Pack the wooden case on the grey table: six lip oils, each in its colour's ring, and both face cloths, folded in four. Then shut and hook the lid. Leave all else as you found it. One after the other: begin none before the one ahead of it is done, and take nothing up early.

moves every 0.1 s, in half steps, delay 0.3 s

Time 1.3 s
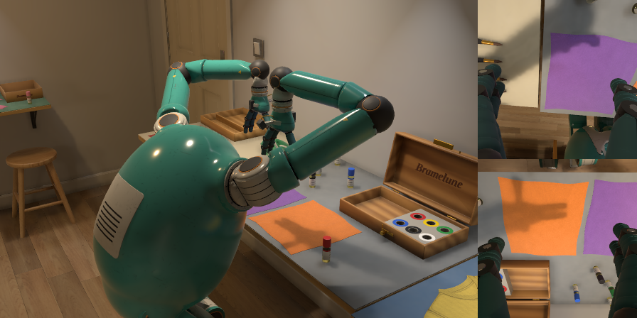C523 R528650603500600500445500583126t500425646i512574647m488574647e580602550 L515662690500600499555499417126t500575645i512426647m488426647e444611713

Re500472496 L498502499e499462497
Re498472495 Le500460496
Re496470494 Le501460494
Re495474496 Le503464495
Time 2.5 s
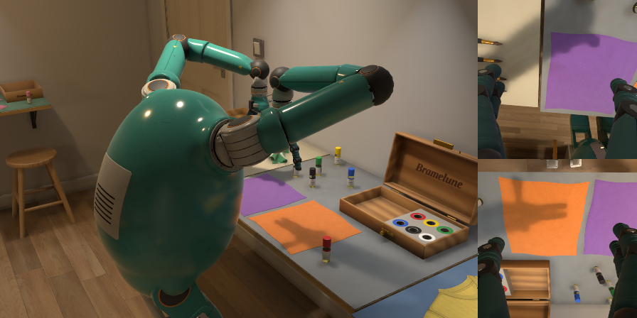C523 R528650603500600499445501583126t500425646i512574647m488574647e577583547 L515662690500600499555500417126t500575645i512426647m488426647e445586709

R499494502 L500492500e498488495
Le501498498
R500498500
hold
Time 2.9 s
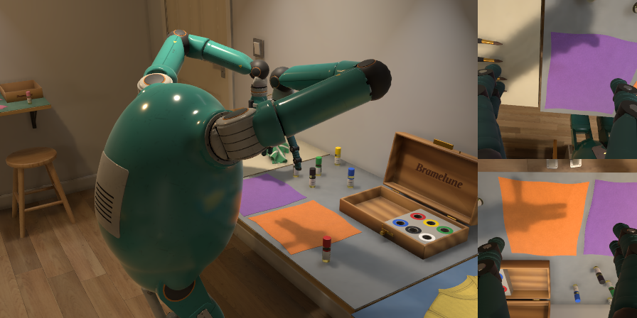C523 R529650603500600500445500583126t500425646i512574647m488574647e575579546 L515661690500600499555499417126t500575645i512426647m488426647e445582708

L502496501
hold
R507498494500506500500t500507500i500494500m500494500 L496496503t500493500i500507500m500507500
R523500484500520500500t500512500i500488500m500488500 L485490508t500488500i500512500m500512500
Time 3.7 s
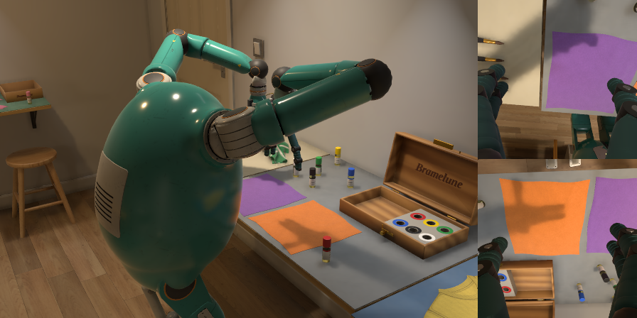C523 R531650601500600499451500587119t500431646i512568647m488568647e575579543 L514661691500600499555499417119t500569646i512433647m488433647e444582708

R575506449501568498500t500506500i500488500m500488500 L476486513t500495500i500511500m500511500
R577506450500566500500t500506500i500489500m500489500 L490494506t500494500i500511500m500511500
R577508448500566500500t500507500i500489500m500489500 Lt500492500i500511500m500511500
R576508447500568500500t500508500i500488500m500488500e478502434 Lt500491500i500511500m500511500
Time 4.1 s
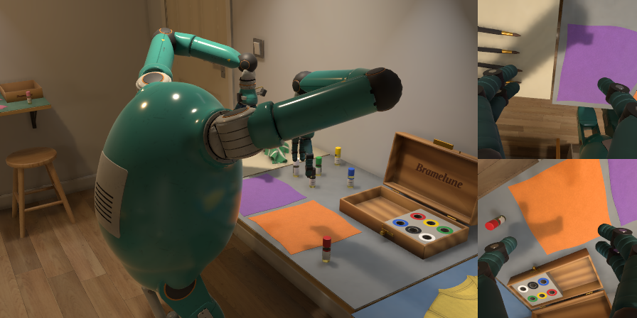C523 R545652591500600500494500600095t500442646i512554647m488554647e575581525 L504656696500600500555500417095t500558646i512446647m488446647e433581708

R575506449500568500500t500509500i500488500m500488500e476498442 Lt500491500i500505500m500505500
R574504451499566497500t500509500i500488500m500488500 L500498500t500491500i500505500m500505500
R569506453499560497500t500509500i500488500m500488500 Lt500491500
R555506464500548500500t500509500i500495500m500495500 Lt500496500i500501500m500501500
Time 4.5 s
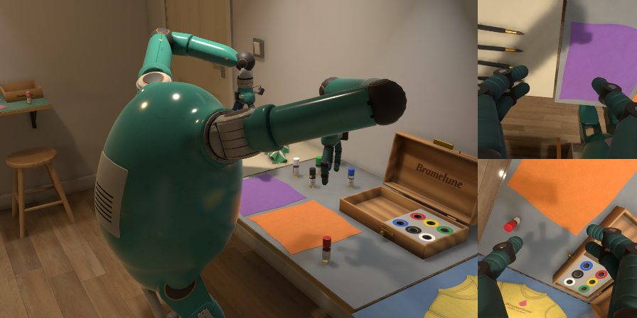C523 R562654580499600500544500590074t500450646i512541647m488541647e572583507 L503655697500600500555500417074t500550646i512459647m488459647e431581708

R535502477500532500500t500511500i500494500m500494500 Lt500497499i500506499m500506499
R516500490t500512500i500496500m500496500 Li500501500m500501500
Ri500499500m500499500 Lt500495499i500503499m500503499
R500500500501500498500t500506499i500494499m500494499 Lt500497500i500498500m500498500
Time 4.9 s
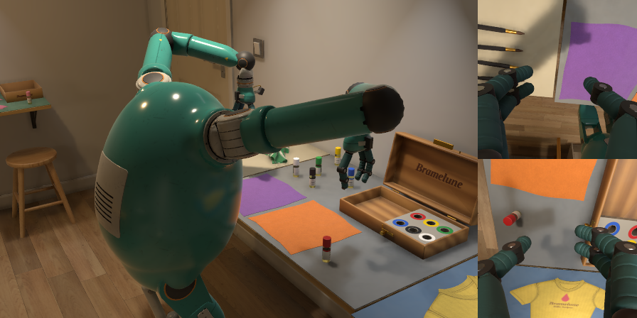C523 R576655570500600500579500561051t500460646i512528647m488528647e568583497 L503655697500600500555500417060t500540646i512463647m488463647e431580708

Ri500499500m500499500 Lt500498500
R499500502500500500500t500505499i500496499m500496499
Rt500501500i500501500m500501500 B497500499
Rt500501500 B487502495
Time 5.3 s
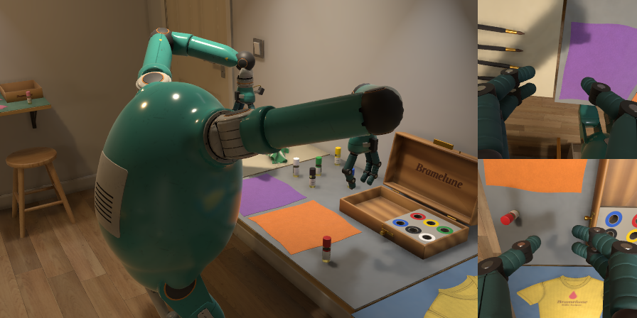C523 R579655569500600500583500556036t500472646i512525647m488525647e567584496 L503655697500600500555500417054t500537645i512466646m488466646e431580708

B471504489
B458505485
B452506483
B456506484
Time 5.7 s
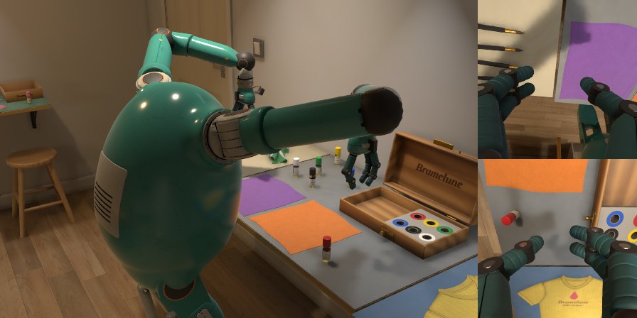C523 R577656568500600500583500556032t500474645i512523646m488523646e565584495 L503656696500600500555500416056t500537645i512464646m488464646e430580707

R502502501 B467504487
B483502493
hold
hold
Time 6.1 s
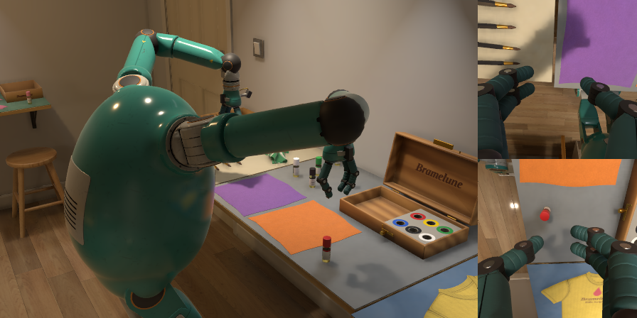C523 R557655552501600501586499552032t500475645i512524646m488524646e543584481 L489655684500600500551500414056t500537645i512464646m488464646e419580700

hold
hold
hold
hold
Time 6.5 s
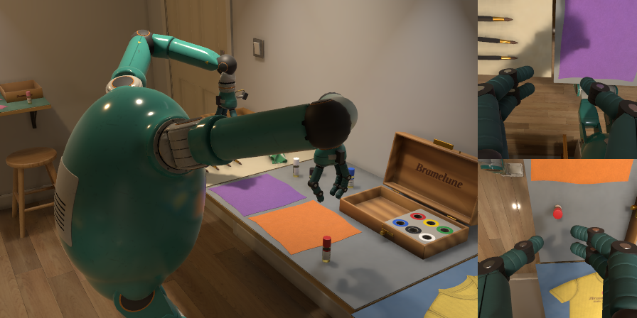C523 R554655550500600500586500551032t500475645i512524646m488524646e538584478 L488655683500600500550500413056t500537645i512464646m488464646e417580698

hold
hold
hold
R500524500
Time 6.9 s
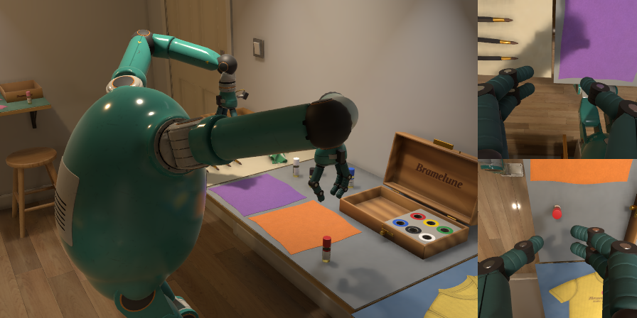C523 R554655550500600500586499551032t500475645i512524646m488524646e538584478 L488655683500600500550500413056t500537645i512464646m488464646e417580698

R500554500
R500584500
R499602502
R497590501500500500500
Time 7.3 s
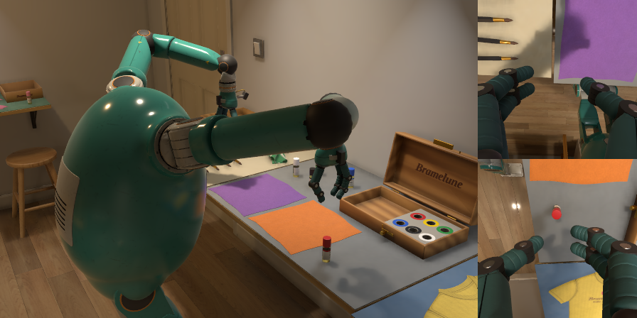C523 R554657550500600500586500551032t500475645i512524646m488524646e539584478 L488655683500600500550500413056t500537645i512464646m488464646e417580698

R500560500
R500530500
hold
hold
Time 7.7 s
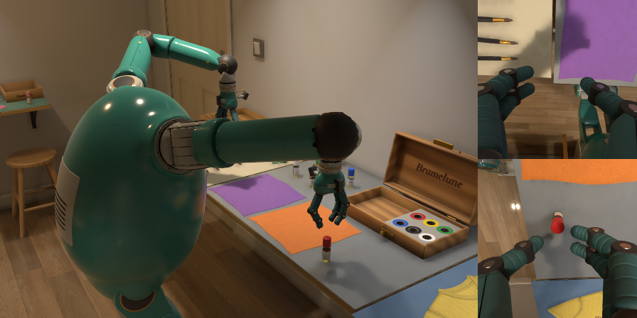C523 R554677550500600500586500550032t500475645i512524646m488524646e543592482 L488655683500600500550500413056t500537645i512464646m488464646e417580698

hold
R499518497e502500501
R496538494t500503500i500497500m500497500e505508504
R498544495t500502500i500498500m500498500
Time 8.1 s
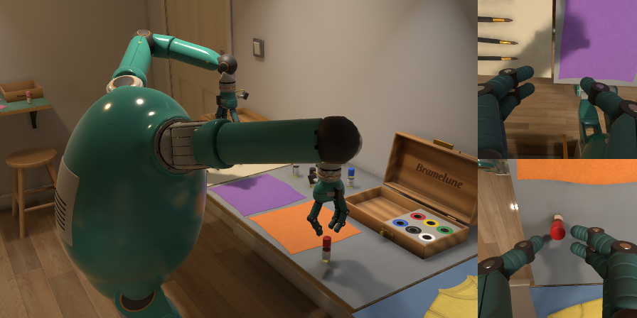C523 R554680550500600500586500550032t500475645i512524646m488524646e543593482 L488655683500600500550500413056t500537645i512464646m488464646e417580698

R499540497i500498500m500498500
R500524500t500502500i500498500m500498500
Rt500506499i500496499m500496499
Rt500501500i500499500m500499500
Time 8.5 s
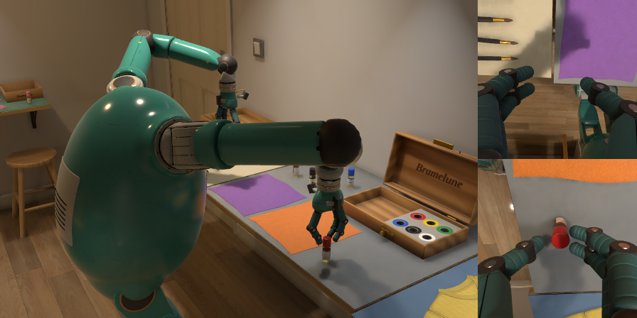C523 R554688549500600500586500550028t500476645i512522646m488522646e544595483 L488655683500600500550500413056t500537645i512464646m488464646e417580698

Rt500504499i500496499m500496499
R500500500t500503501i500496501m500497501
Rm500496501
Rt500503501i500497501m500497501
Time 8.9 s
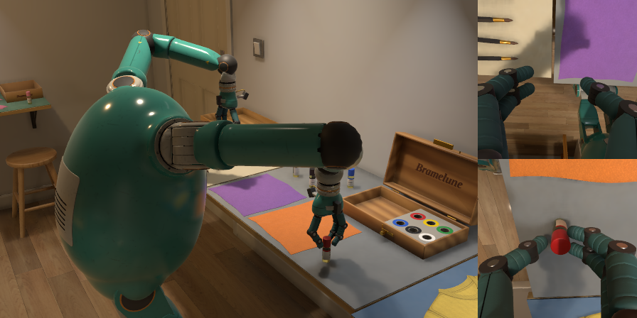C523 R554690549500600500586500550023t500480645i512520646m488520646e545597484 L488655683500600500550500413056t500537645i512464646m488464646e417580698

Rt500504500i500495500m500495500
Rt500501500i500499500m500494500
Rt500502499i500498499m500498499
Rt500505498i500496498m500497498
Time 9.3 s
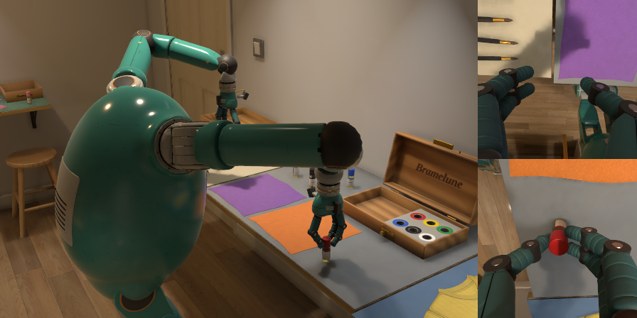C523 R554690549500600500586500550017t500483646i512517647m488516647e545597484 L488655683500600500550500413056t500537645i512464646m488464646e417580698

Rt500510496i500493497m500495497
Rt500508497i500494498m500495498
hold
hold
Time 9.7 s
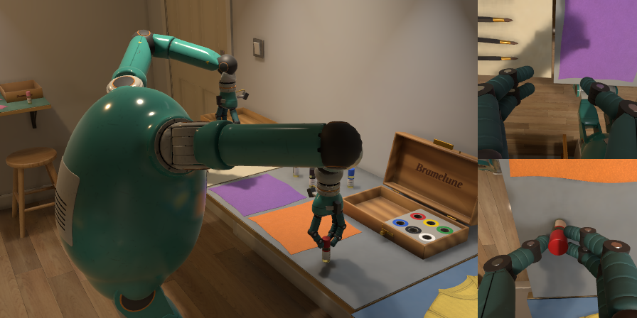C523 R554690549500600500586500550015t500483646i512515647m488515647e545597484 L488655683500600500550500413056t500537645i512464646m488464646e417580698

R500478500
R500452500i500494498
R500420500t500508497m500495498
R503402495
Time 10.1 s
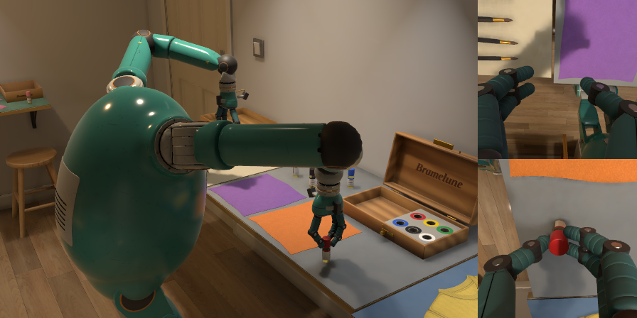C523 R553690549500600500586500550014t500484645i512515647m488514646e545597484 L488655683500600500550500413056t500537645i512464646m488464646e417580698

R521410474500502500500i500493498m500494498
R540434448t500509497m500493498
R558464423499504502500i500492498
R569488409499506502500
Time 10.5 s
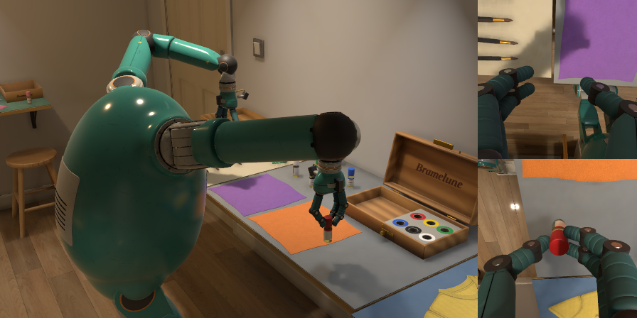C523 R554671548501600501586499550014t500484645i512515647m488514646e541590480 L488655683500600500550500413056t500537645i512464646m488464646e417580698

R573500402498506499500i500492497
R573502402498504499500
R575500402498504499500
R574500404498506499500e487496490
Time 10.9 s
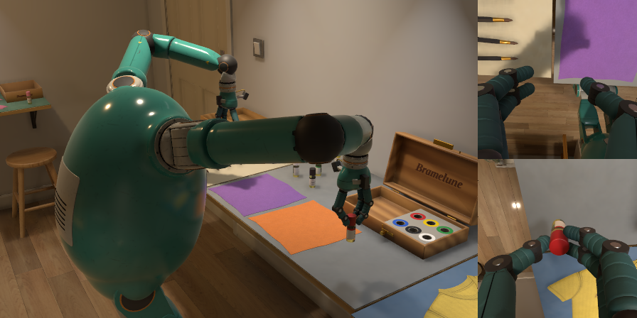C523 R567665530500600500588500547013t500484645i512515647m488514647e533587469 L488655683500600500550500413056t500537645i512464646m488464646e417580698

R572500403500506500500
R572500403501504498500
R573502402498506499500
R572500403498506499500
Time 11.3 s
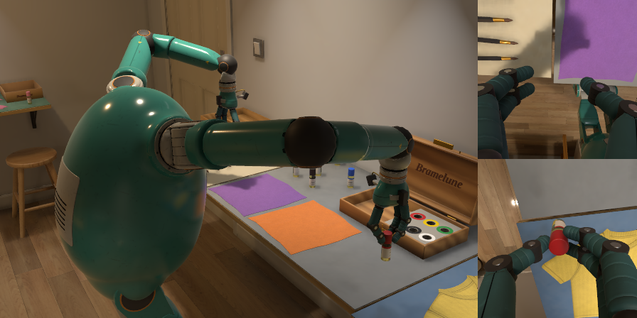C523 R584665509499600500590500544013t500484645i512515647m488514647e528587464 L488655683500600500550500413056t500537645i512464646m488464646e417580698

R571500405498504499500
R566500412499504497500
R551500433499504497500e527516526
R534500456e522510524
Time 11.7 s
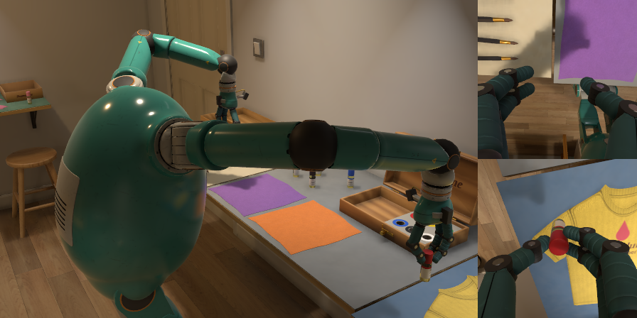C523 R600665488499600501592501540013t500484645i512515647m488514647e530589465 L488655683500600500550500413056t500537645i512464646m488464646e417580698

R516498479
hold
R501500498
hold
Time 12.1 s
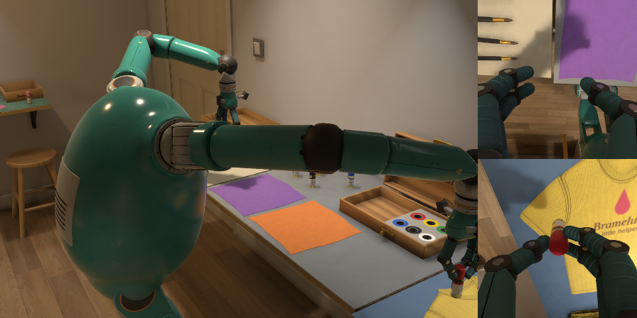C523 R610665475500600501592500538013t500484645i512515647m488514647e536593471 L488655683500600500550500413056t500537645i512464646m488464646e417580698

hold
hold
B502502501
B505506502
B509511503
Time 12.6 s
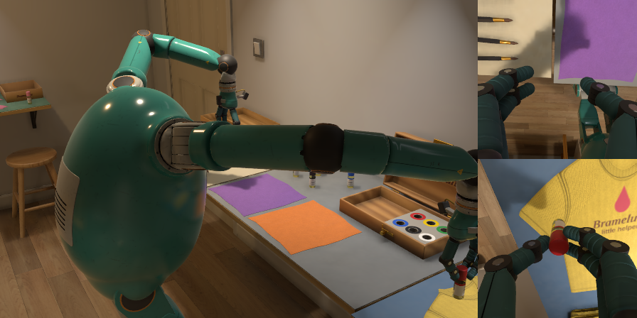C523 R610665474500600500592500538013t500484645i512515647m488514647e537593471 L488655683500600500550500413056t500537645i512464646m488464646e417580698

B512515504
B515518505
B518522506
B520526506
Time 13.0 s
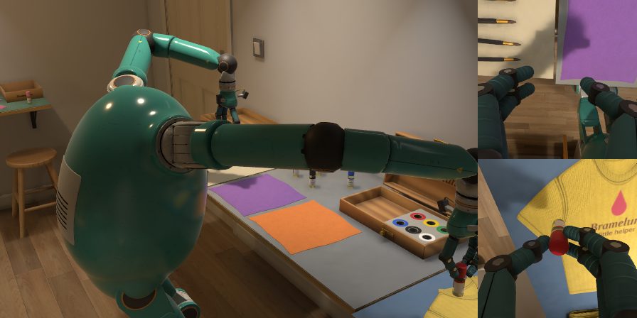C523 R611665478500600501592500539013t500484645i512515647m488514647e538593475 L488655686500600500550500414056t500537645i512464646m488464646e416580701

B523529507
B525531509
B527533510
B528535509
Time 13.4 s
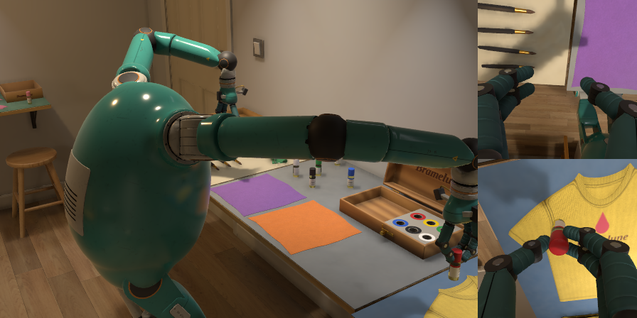C523 R614665493500600501592500540013t500484645i512515647m488514647e541593489 L488655699500600500552500414056t500537645i512464646m488464646e416580713

B529536509
B530537510
B530538511
B529538510
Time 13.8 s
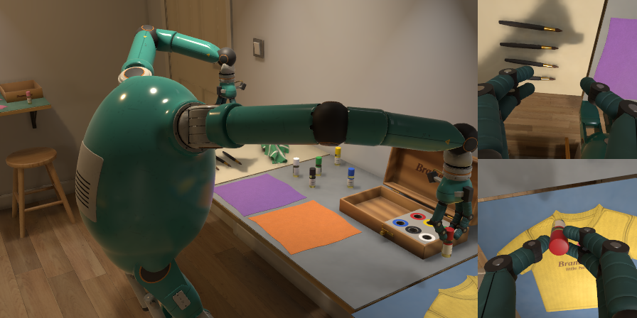C523 R619665517500600500590500543013t500484645i512515647m488514647e546593511 L487655719500600500554500416056t500537645i512464646m488464646e415580731

B529537510
B528535509
B527533509
B525531509
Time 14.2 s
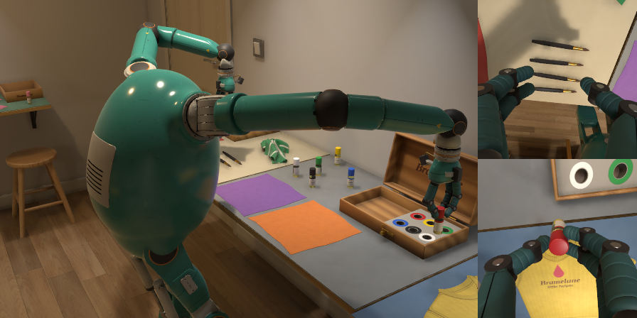C523 R624665544500600500589500546013t500484645i512515647m488514647e551593535 L485655742500600500557500418056t500537645i512464646m488464646e413580752

B523529508
B521526507
B518523506
B515519505
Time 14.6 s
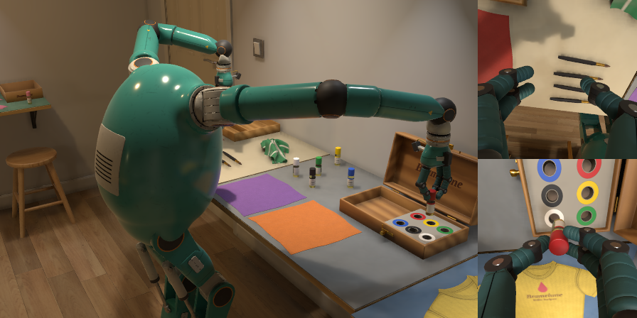C523 R627665569500600500588500548013t500484645i512515647m488514647e554593557 L483655762500600500559500419056t500537645i512464646m488464646e410580770

B512515504
B509511503
B506507502
hold
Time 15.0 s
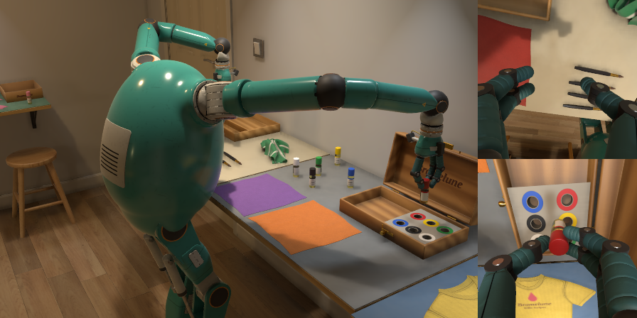C523 R629665586500600500587500550013t500484645i512515647m488514647e556593573 L481655776500600500561500420056t500537645i512464646m488464646e408580782

hold
hold
R502514501
R506528507
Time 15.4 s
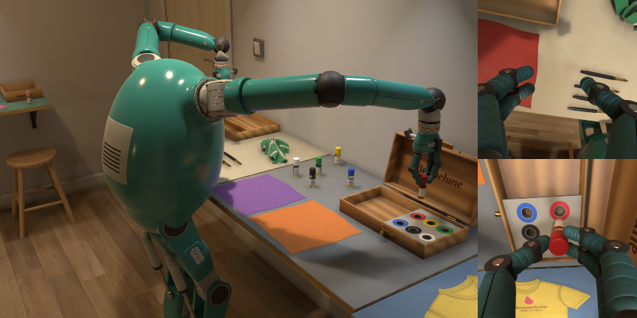C523 R629665591500600500586500550013t500484645i512515647m488514647e557593578 L480655781500600500561500421056t500537645i512464646m488464646e408580787

R507538508
R505544504
R502540501
R500530500
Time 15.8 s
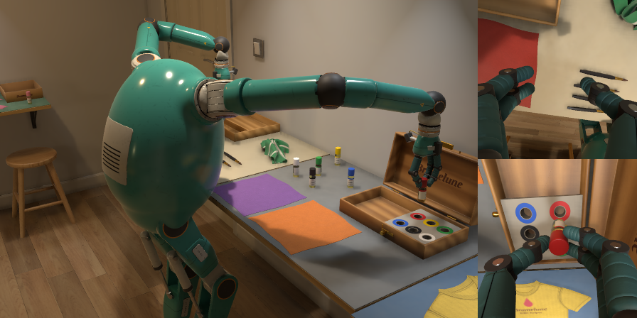C523 R630668591500600500586500550013t500484645i512515647m488514647e558595579 L480655780500600500561500421056t500537645i512464646m488464646e408580786

R500516500
R500506500
hold
hold
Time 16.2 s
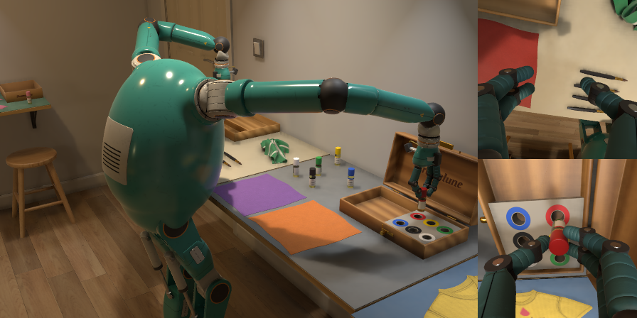C523 R630676592500600500586500550013t500484645i512515647m488514647e559599580 L480655780500600500561500421056t500537645i512464646m488464646e408580786

R496510503
R494520508499500502500
R495524506
R498522504
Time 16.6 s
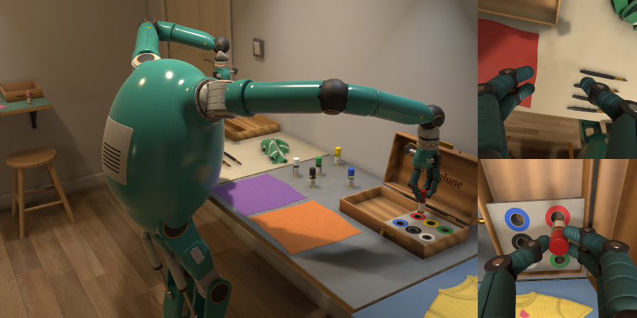C523 R630677592500600500586500550013t500484645i512515647m488514647e559599580 L480655781500600500561500421056t500537645i512464646m488464646e408580786

R499522502
R500524500
R500526500
R500524500
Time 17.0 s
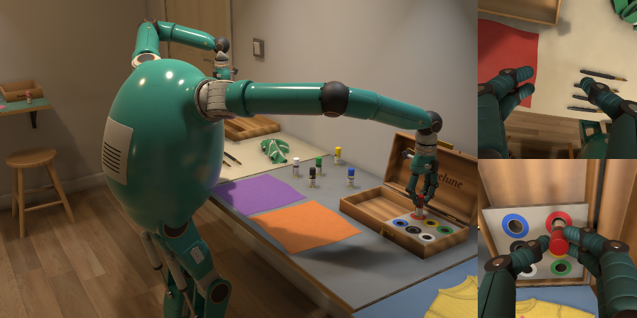C523 R630682593499600500586501550013t500484645i512515647m488514647e560601581 L480655781500600500561500421056t500537645i512464646m488464646e408580786

R500516500
hold
hold
hold
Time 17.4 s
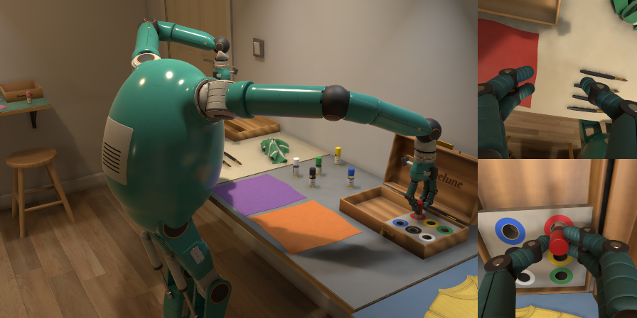C523 R629688593499600500586501550013t500484645i512515647m488514647e561604582 L480655781500600500561500421056t500537645i512464646m488464646e408580786

hold
Rt500507497i500494498m500495498
Rt500502499i500498499m500498499
Rt500499500i500501500m500501500
Rt500498500i500502500m500502500
Rt500497500i500503500m500503500
Rt500496500i500504500m500504500
Rt500495500i500506500m500506500
Ri500504500
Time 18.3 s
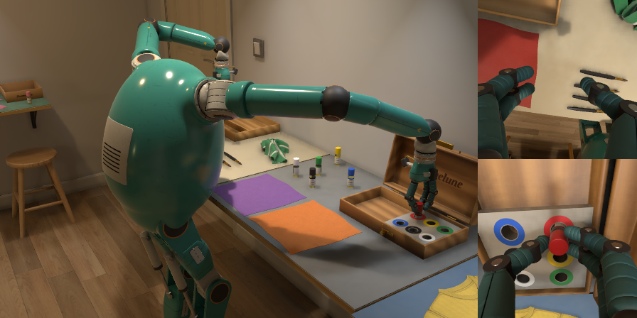C523 R630688593499600500586501550016t500482645i512516647m488516647e561604582 L480655781500600500561500421056t500537645i512464646m488464646e408580786

Rt500498500
hold
R500496500
R500478500
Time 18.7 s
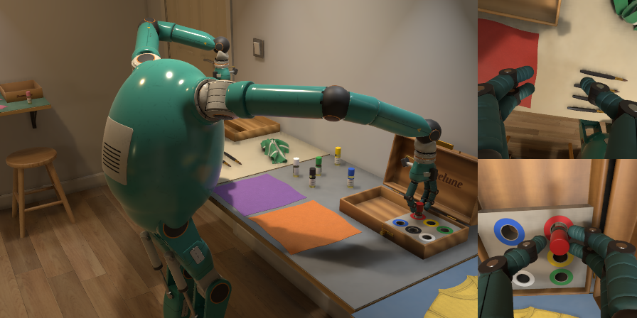C523 R630688593499600500586501550027t500477645i512521647m488521647e561604582 L480655781500600500561500421056t500537645i512464646m488464646e408580786

R497456505500498500500
R484448530500486500500e490460489
R466454559500474500500
R450474583500462500500
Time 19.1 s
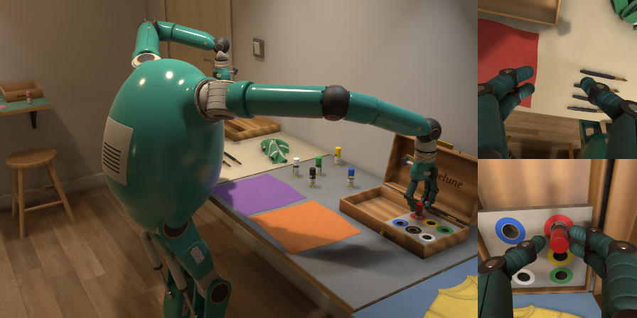C523 R630686593499600500586500550028t500477645i512522647m488522647e561603582 L480655781500600500561500421056t500537645i512464646m488464646e408580786

R441494596499454502500
R440500604499452502500
R440502604500452500500
R439500606502452501500
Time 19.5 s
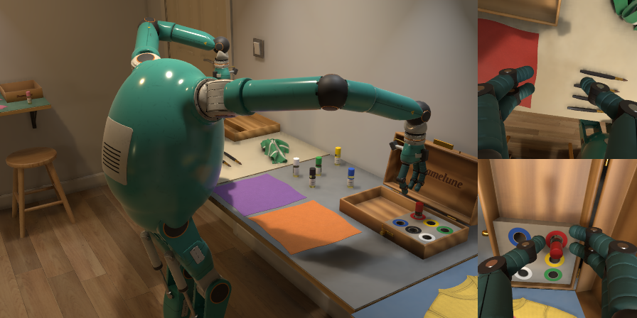C523 R623677604500600500576500565028t500477645i512522647m488522647e558595578 L480655781500600500561500421056t500537645i512464646m488464646e408580786

R438500603502454501500e512494526
R438502603502454501500e518496537
R440502604500452500500e521500545
R443502606500452500500e524506553
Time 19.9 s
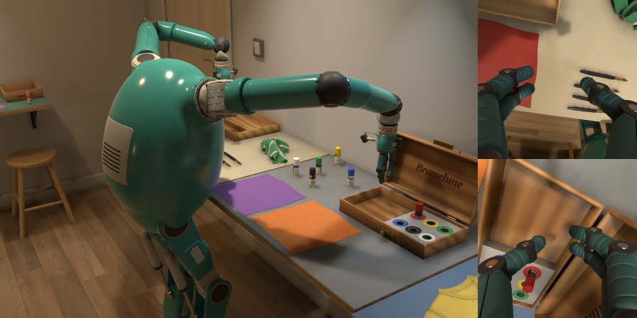C523 R609677627500600499547501588028t500477645i512522647m488522647e558594580 L480655781500600500561500421056t500537645i512464646m488464646e408580786

R450502607500456500500t500498500i500502500m500502500e525508565
R466502614500472500500e526510581
R483502620502490501500e525514598
R493508623e520520607
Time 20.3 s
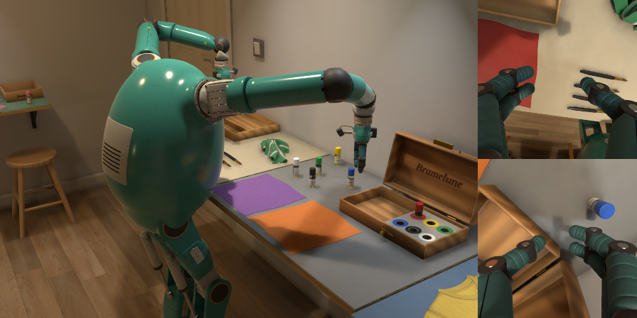C523 R596677650500600499512501599028t500477645i512522647m488522647e563593590 L480655781500600500561500421056t500537645i512464646m488464646e408580786

R501504624e512520612
R501506624500500500500e502524618
R502504623e493524618
R503504621e482526618
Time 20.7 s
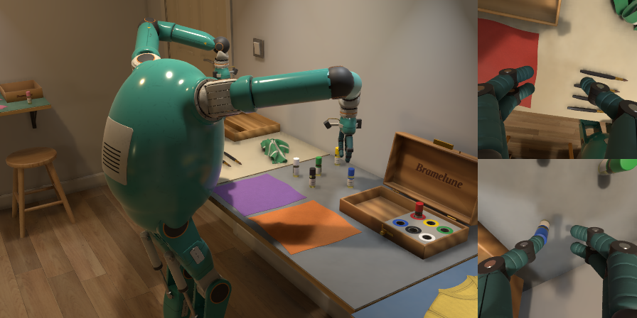C523 R591678676500600500500500600032t500475646i512524647m488524647e568596610 L480655781500600500561500421056t500537645i512464646m488464646e408580786

R503506612e472528615
R503500588
R500502557
R501502527
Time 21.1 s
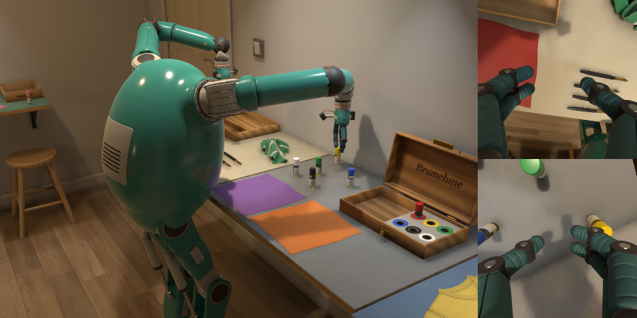C523 R591680704499600499499501600032t500475646i512524647m488524647e566603637 L480655781500600500561500421056t500537645i512464646m488464646e408581787

R501500507
hold
hold
R505518498501500498500
